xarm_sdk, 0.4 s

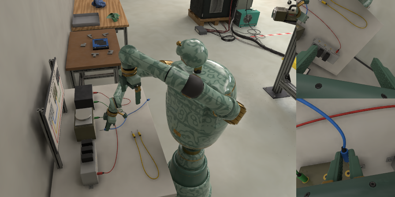R 416 -368 59, 31 -14 -94, 39 92 -1, 14. L 406 -71 497, 0 0 -100, 0 100 0, 110. Base. Camera 886 718 1180, -47 -64 -61, -80 59 0
right.set_servo_cartesian([415.9, -368.5, 59.2, -179.5, 19.8, 157.5])
right.set_gripper_position(105)
left.set_servo_cartesian([406.0, -70.8, 497.3, 180.0, 0.0, 180.0])
left.set_gripper_position(850)
base.move(0.0, 0.0, 0.0)

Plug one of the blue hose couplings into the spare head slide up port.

right.set_servo_cartesian([423.4, -365.8, 58.3, -179.5, 20.4, 155.6])
right.set_gripper_position(2)
left.set_servo_cartesian([405.5, -71.0, 497.4, 180.0, 0.0, 180.0])
base.move(0.1, -0.1, 0.0)
